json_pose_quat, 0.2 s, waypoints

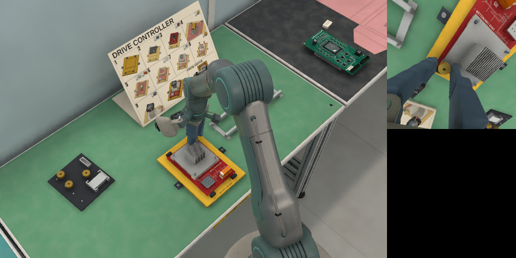R 553 -143 50, -3 9 -100, -39 92 9, 31. Base. Camera -120 407 1273, 46 -38 -80, -63 -78 1
{"arm": {"position": [0.553, -0.143, 0.050], "rotation": [0.003, 0.199, -0.979, -0.046], "gripper": 0.031}, "base": [0.000, 0.000, 0.000]}

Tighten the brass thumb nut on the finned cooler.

{"arm": {"position": [0.547, -0.147, 0.050], "rotation": [0.021, 0.442, -0.896, -0.046]}}
